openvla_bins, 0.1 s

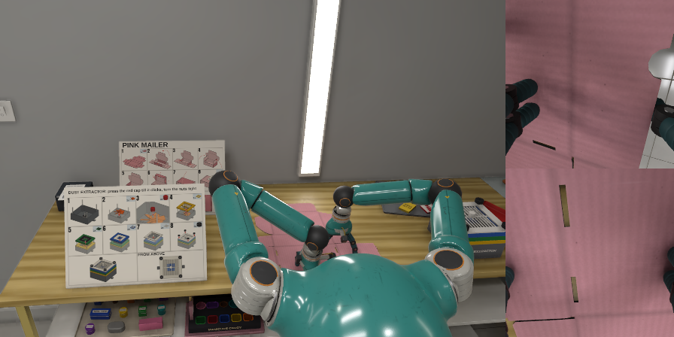R 290 296 1423, -4 87 49, -99 2 -11, 126, tips 0 -76 145, 12 75 147, -12 74 147. L 168 357 1316, -6 68 73, 9 74 -67, 92, tips 0 56 145, 12 -53 147, -12 -53 147. Base. Camera 944, 3 -88 -48

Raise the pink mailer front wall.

128 128 128 128 128 128 240 128 128 128 128 128 128 128 127 128 128 123 127 128 128 128 183 128 128 128 128 128 128 128 128 128 128 128 128
